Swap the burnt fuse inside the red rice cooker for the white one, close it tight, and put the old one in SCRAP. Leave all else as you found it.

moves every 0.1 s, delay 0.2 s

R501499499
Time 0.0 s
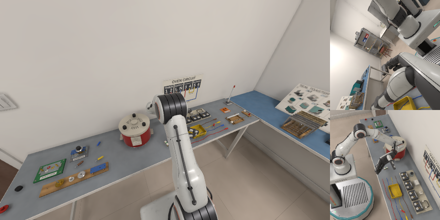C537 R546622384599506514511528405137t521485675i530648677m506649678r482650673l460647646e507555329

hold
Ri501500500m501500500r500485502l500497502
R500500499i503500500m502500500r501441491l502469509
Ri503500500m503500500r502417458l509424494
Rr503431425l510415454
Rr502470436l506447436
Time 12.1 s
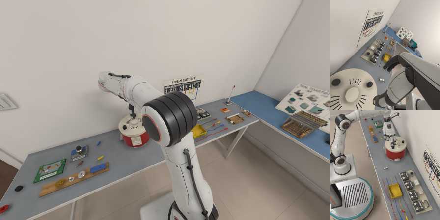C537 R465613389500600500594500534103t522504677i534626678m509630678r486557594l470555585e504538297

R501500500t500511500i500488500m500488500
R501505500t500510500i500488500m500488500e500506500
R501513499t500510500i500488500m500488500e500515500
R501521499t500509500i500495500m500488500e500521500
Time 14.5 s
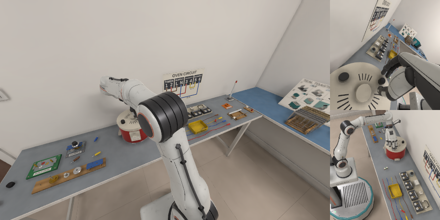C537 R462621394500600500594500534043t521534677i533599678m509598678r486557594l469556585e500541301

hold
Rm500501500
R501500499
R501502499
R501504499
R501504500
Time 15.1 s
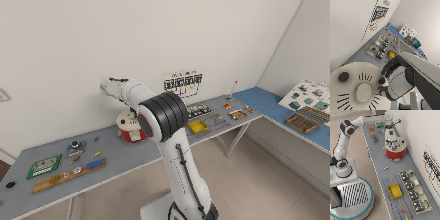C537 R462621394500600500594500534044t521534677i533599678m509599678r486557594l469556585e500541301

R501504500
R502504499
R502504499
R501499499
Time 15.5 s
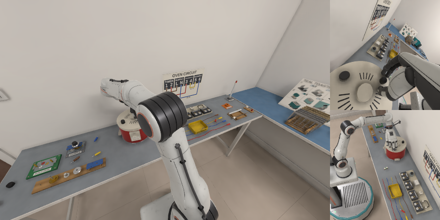C537 R461623394499600500594500534044t521534677i533599678m509599678r486557594l469556585e500541302

hold
hold
hold
hold
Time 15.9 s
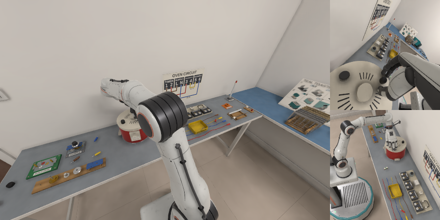C537 R461623394499600500594501534044t521534677i533599678m509599678r486557594l469556585e500541302

hold
R502499499t500505500i500496500m500496500
R503498499i500495500
R503498500t500505500i500495500m500496500
R502499500t500504500i500495500m500496500
Rt500504500i500495500m500496500
Rt500504500i500495500m500496500
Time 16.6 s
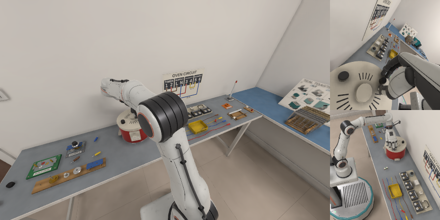C537 R462623394500600500594500534034t521539677i533593678m509595678r486557594l469556585e500541301

Rt500504500i500495500m500495500
Rt500504500i500495500m500496500
Rt500505500i500495500m500495500
Rt500499500i500499500m500495500
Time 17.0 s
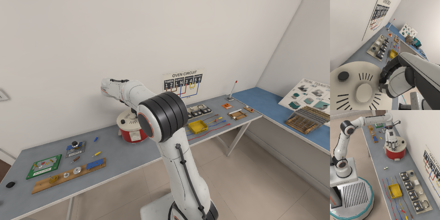C537 R462623394500600500594500534024t522544677i533588678m509590678r486557594l469556585e500541301

Rt500502499i500498499m501500500
Rt501514496i499493498m500496498r500500498l501500498
R501499499t502524493i498489497m499492496r500500496l501500496
Rt502524492i498488496m499490495r500500496
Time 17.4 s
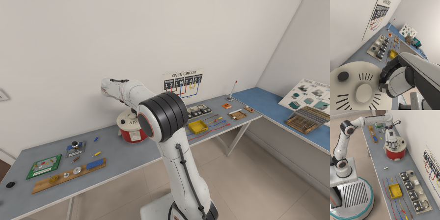C537 R462623394500600500594500534019t521545677i534585678m509586678r486557594l470556585e500541301

Rt502524493i498488496r500500496l501501496
R502500500t503527491i498486495m500489495r500500496l501501496
R502501500500499500500r500500496
R502502499500497500500t503524492i497488496m500490496r500501496l500501497
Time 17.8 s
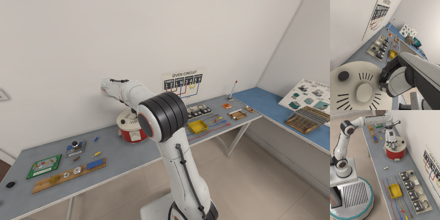C537 R462623394500600500594500534017t521547676i534584678m508585677r486557589l470557580e500541301

R502502499500494500500t503527490i497487495m499489495r500501496l500501497
R502502500500489500500t503531489i497485495m499487495r499501496l500501497
R502502500500485500500t503532488i497484494r499501496l500501497
R502502499500483500500l500501497
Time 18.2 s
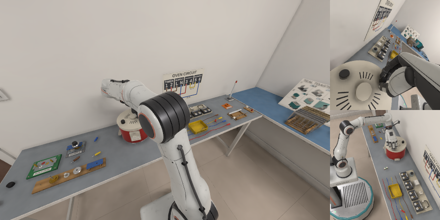C537 R462623394500600500591500540016t522547676i534584678m508585677r487558584l470558576e501540300

R502502499500482500500r500502498
R502502499500481500500
R502502500500481500500
R502502500500480500500r499502499
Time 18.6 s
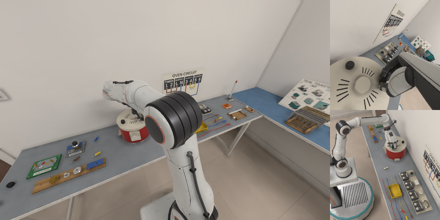C537 R462623394500600500576500565016t523547676i534584678m508584677r486559580l469559572e507536293

R502503500500479500500
R503503500500479500500
R503503499500480500500
R502503499500488500500
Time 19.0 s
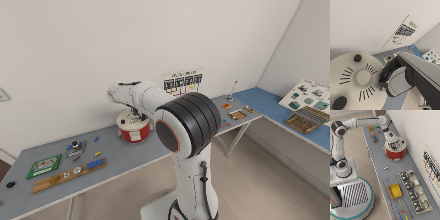C537 R462623394500600500554500584016t523547676i534584678m508584677r485561579l469559572e513533287

hold
R502503500500499500500
hold
hold
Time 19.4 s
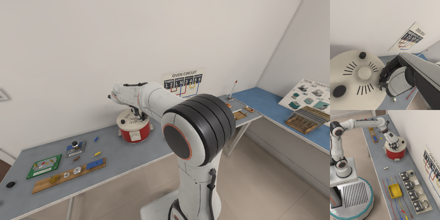C537 R462623394500600500544500590016t523547676i534584678m508584677r485561579l469559572e515533285

R502500500500492500500t500529489i497485494m500490495
R502498500500482500500t499526491i497487495m500491496
R503498500500473501500t499521493i497489496m500493497r500501499l500501499
R503499500500466501500t499516495i498491497m500496498
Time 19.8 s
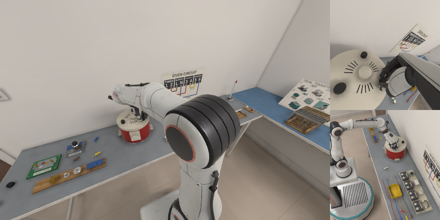C537 R462623394500600500536500593016t523547676i534584678m508584677r485561579l469559572e516532284

R503499499500466501500
R503499499500470501500l501500500
R503499499500474501500
R503499500500476501500
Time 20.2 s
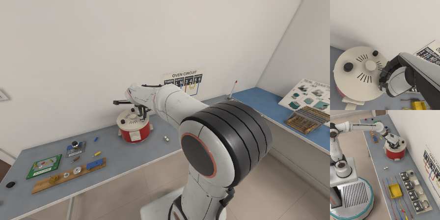C537 R462623394501600499490501599017t522547676i534585678m508586677r486562579l468560571e522531277

R502499500500477501500
R502499500500478501500
R503499500500478501500
R503499500500478502500
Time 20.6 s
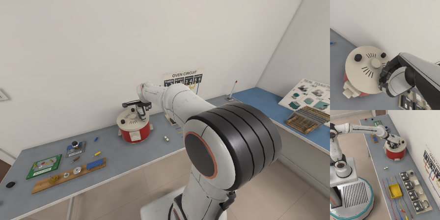C537 R462623394501600500456501590017t522547676i534585678m508586677r486562579l469560571e524531276

R502499500499477502500
R502499500499475501500
R502499500500473501500
R502499500500472501500
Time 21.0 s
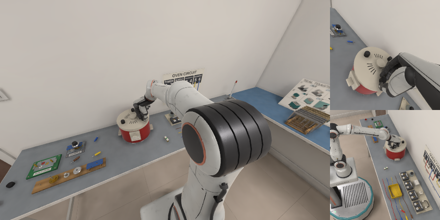C537 R463623394501600500428501570017t522548676i534585678m508586677r486562579l469560571e523532280

R502499501499469501500
R501498501499464501500t499514496m500493498l500499501
R501498501499462501500
R501498501499461501500
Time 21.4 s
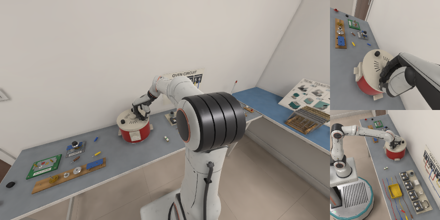C537 R463623394501600501403500525017t521548676i534585678m508586677r486562579l469560571e521534293

R501498501499460500500
R501498501498461500500
R501498501498465500500
R501498501499473500500
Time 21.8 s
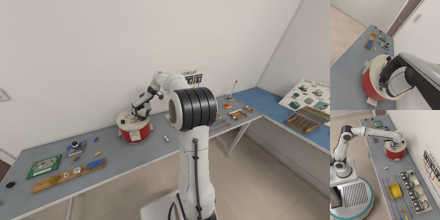C537 R463623394500600501406500467017t521547676i534585678m508586678r486562579l468559572e517541311

R501498500499484500500t500507498i499495498m500496498
Rt500499500i500499500m500499500
Ri500501500m500501500
R501498500499501499500t500498500i500501500m500502500
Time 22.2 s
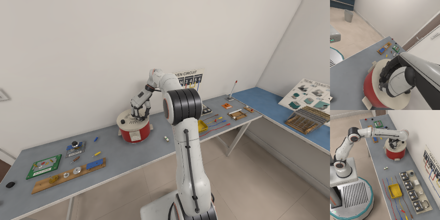C537 R463623394499600500417500444019t521547676i535586678m508587678r486562579l468559572e514546318

R501499500500506500500t500498500i500502500m500502500
R501499499500513500500t500497500i500502500m500502500
R501499498500522500500t500495500i499506500m500505500r500498505l501498504
R501499498501530500500i499506499
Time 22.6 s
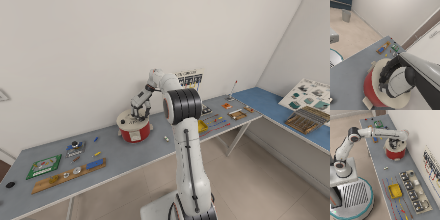C537 R463622394500600500414500449023t521545676i535588678m508589678r486562579l468559572e514545318

R501499498501535500500i499503499r500497510l501497508
R501498498501538500500r500499506l501499505
R500499499501538500500r500500505
R500499498502537500500r500500503l501500502
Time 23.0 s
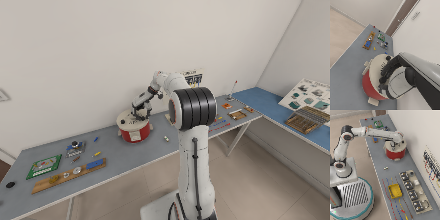C537 R463623394501600499400501492032t521540676i534594678m508594678r486558587l469556579e518539307

R500499498502536500500r500500503l501500502
R501498498502534500500r500500503l501500502
R500499498502532500500r500499502l500500502
R500499498502528499500l500500502
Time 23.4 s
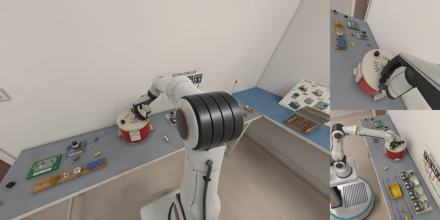C537 R463623394500600498411501546032t521540676i534593677m508594678r486558591l470556582e521533290

R500499499502525499500r500499501
R500499499502523499500
R500499499501522499500
R500499499501521499500
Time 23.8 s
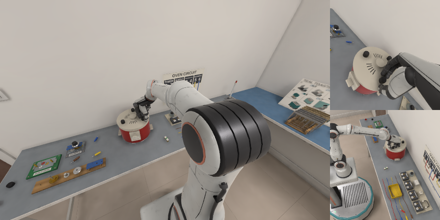C537 R463623394500600499437501578032t521540676i534593677m508594678r486557593l469556584e523532280

R500499499501520499500
R500499499501521499500
R500499499501523499500
R500499500501524499500
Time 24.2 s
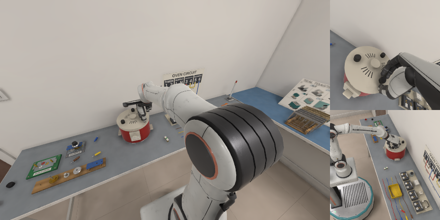C537 R463622394499600499465500594032t521540676i534593677m508594678r486557594l469556584e524531276

R500500500500528499500
R499500500500533498500
R499499500501535498500
R500498501501536498500
